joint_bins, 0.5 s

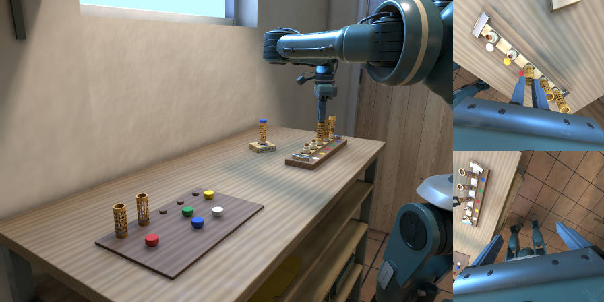R joints 115 35 -86 103 -65 103 -109, 400 -121 376, 0 0 -100, 0 -100 0, 110. L joints 88 39 -95 88 -91 83 -51, 513 193 137, 0 0 -100, 98 -18 0, 15. Torso joints 478. Base. Camera -690 648 392, 95 -9 -29, -10 -100 0

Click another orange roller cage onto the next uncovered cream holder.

128 128 128 127 128 128 127 255 131 187 129 184 125 131 139 56 128 128 128 128
